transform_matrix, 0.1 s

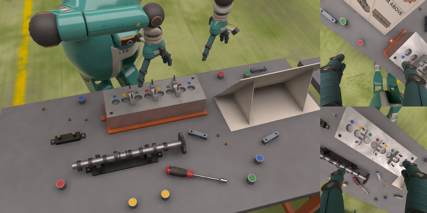R 420 -141 271, 0 0 -100, 0 100 0, 126, tips 0 -75 146, 12 74 147, -12 74 147. L 484 167 218, 0 0 -100, 0 -100 0, 126, tips 0 75 145, 12 -74 147, -12 -74 147. Base. Camera 914 -683 991, -41 47 -78, 76 65 -1
right matrix: -1.000 0.002 -0.003 0.420 0.002 1.000 0.001 -0.141 0.003 0.001 -1.000 0.271; gripper: 0.126; thumb: 0.000 -0.075 0.146; index: 0.012 0.074 0.147; middle: -0.012 0.074 0.147
left matrix: 1.000 0.000 -0.002 0.484 0.000 -1.000 0.001 0.167 -0.002 -0.001 -1.000 0.218; gripper: 0.126; thumb: 0.000 0.075 0.145; index: 0.012 -0.074 0.147; middle: -0.012 -0.074 0.147
base: 0.000 0.000 0.000

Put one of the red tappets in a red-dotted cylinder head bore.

right matrix: -1.000 0.002 0.000 0.418 0.002 1.000 0.002 -0.140 0.000 0.002 -1.000 0.273
left matrix: 1.000 0.000 -0.001 0.483 0.000 -1.000 0.000 0.168 -0.001 0.000 -1.000 0.219
base: 0.036 -0.022 0.050
